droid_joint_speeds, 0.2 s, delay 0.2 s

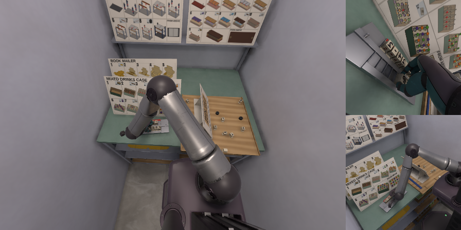R joints -41 64 24 97 86 -60 -63, 405 342 38, 7 -34 -94, 99 13 2, 11, tips 16 29 124, 16 64 126, 7 45 62, -10 43 55, -22 42 50. Torso joints 820. Base. Head 3 57. Camera 12 160 842, 54 2 -84, 5 -100 0

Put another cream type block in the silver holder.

[0.00, 0.00, 0.00, 0.00, 0.00, 0.00, 0.00, 0.84, 0.000, 0.000, 0.000, 0.000, 0.000, 0.000, 0.000, 0.000, 0.000, 0.000, 0.000, 0.000, 0.000, 0.000, 0.000, 0.000, 0.000, 0.000, 0.00, 0.00, 0.00]
